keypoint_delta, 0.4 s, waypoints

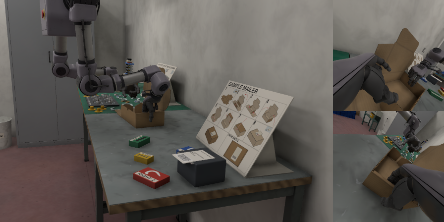R -79 371 1435, 2 100 3, -45 -2 89, 32, tips 15 23 124, 23 70 125, 5 70 125, -11 40 66, -27 37 59. L -192 296 1682, 22 40 -89, -97 18 -16, 41, tips 14 -8 124, 24 -84 127, 5 -44 74, -11 -40 66, -27 -38 59. Base. Camera 420, 1 23 97, 100 -3 0

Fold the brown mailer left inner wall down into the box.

R499511501494500494494501494t500500500i500500500m500500500r500501506l500500500 L496469523474570554457549509t500500500i500498499m500500500r500500500l500500500 B500500500
